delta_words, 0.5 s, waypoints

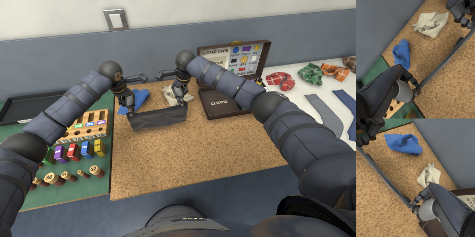R 15 550 470, 23 87 -43, -40 49 78, 0, tips 15 41 123, 17 53 125, 7 45 63, -10 43 56, -22 41 51. L -205 548 413, 1 87 -49, 3 -49 -87, 0, tips 16 -40 123, 17 -53 124, 7 -45 63, -10 -43 56, -22 -42 51. Base. Head -8 55. Camera 691, 0 82 58, 100 0 0

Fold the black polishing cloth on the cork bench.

R right 9 down 31 near 32 tipaway 17 tipleft 9t504529485i505472484r500500500l501500501 L right 8 down 31 near 32 tipaway 19t503470485i505528485m500501500r500501500l500500500 B500500500 E499500
